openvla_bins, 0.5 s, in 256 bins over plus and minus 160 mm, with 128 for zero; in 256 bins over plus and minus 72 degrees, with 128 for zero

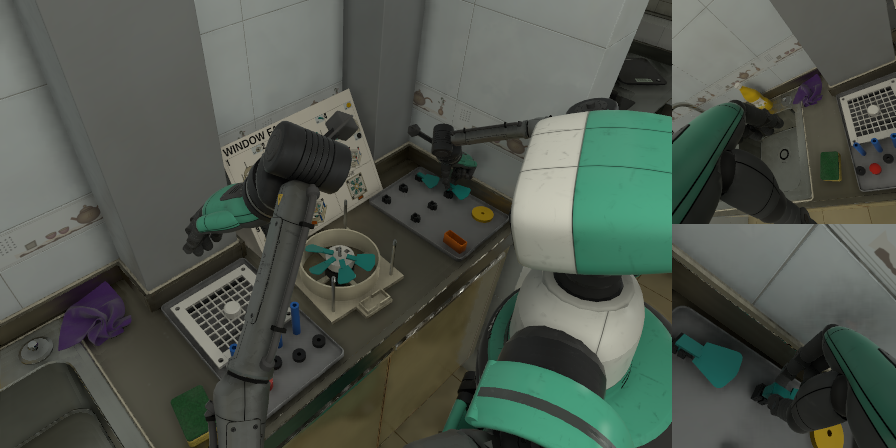R 318 -113 1420, -1 73 68, 72 -47 52, 1, tips 15 35 124, 16 59 126, 6 45 66, -10 41 58, -21 41 53. L -110 37 649, 0 73 69, 87 34 -36, 96, tips 15 12 123, 21 -106 124, 4 -106 125, -13 -107 122, -28 -104 102. Base. Camera 1719, 1 -73 -69

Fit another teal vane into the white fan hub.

83 139 81 127 107 107 1 128 128 128 128 128 128 128 129 126 128 129 127 127 129 127 128 128 128 128 128 128 255 128 128 128 128 128 128 128 128 128 128 128 128 128 128 128 128 128 128
